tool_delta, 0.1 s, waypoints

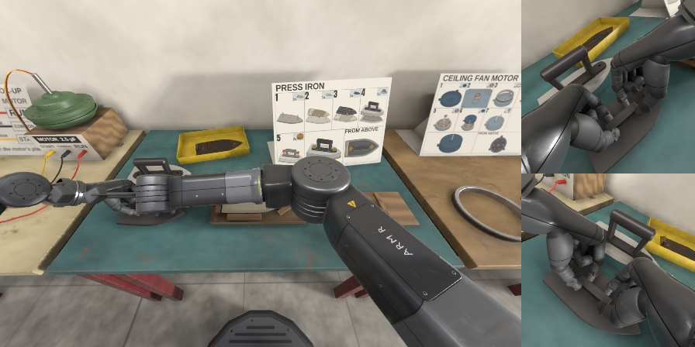R -306 455 282, -33 94 -10, -28 0 96, 3, tips 17 34 124, 16 60 125, 7 44 70, -10 40 63, -21 39 56. L -359 455 283, 32 94 -11, -34 0 -94, 2, tips 17 -34 124, 16 -60 125, 6 -43 71, -10 -41 63, -21 -39 57. Base. Head 0 37. Camera 480, 0 73 68, 100 0 0

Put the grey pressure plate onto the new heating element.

R500499501500500500497t502528488i505473487m500500499r500500498l501500499 L500501501500500500498t501470487i505529486m500500498r500500498l501500499 B500500500
